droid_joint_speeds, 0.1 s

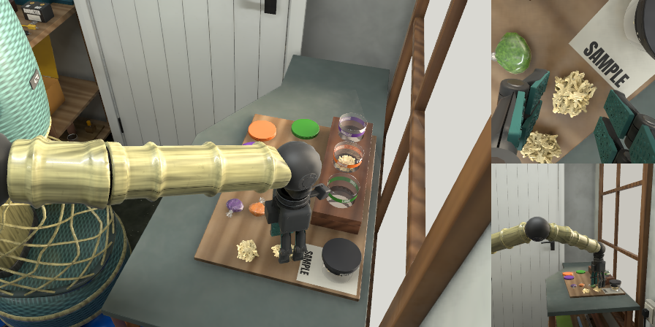R joints 121 50 42 83 113 70 12, 827 -468 864, 0 0 -100, 16 -99 0, 58. Torso joints 532. Camera 713 -983 1631, 4 70 -71, 100 -4 1

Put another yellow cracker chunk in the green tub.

[-0.10, -0.02, -0.01, -0.03, -0.02, -0.09, 0.00, 0.48, 0.000]
